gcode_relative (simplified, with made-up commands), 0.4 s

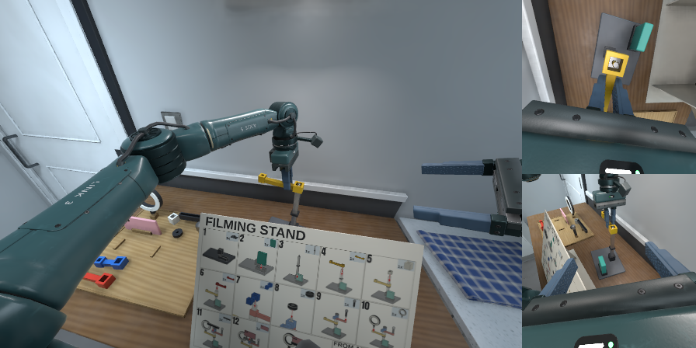R 417 -207 351, 47 80 -37, 88 -42 21, 110. L 567 37 219, -4 -15 -99, -98 20 1, 13. Base. Camera 117 20 531, 83 19 -53, 22 -97 0

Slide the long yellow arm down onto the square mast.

T2 G91 G1 X-0.5 Y0.7 Z-39.0 A0.0 B0.0 C0.0 S0.4
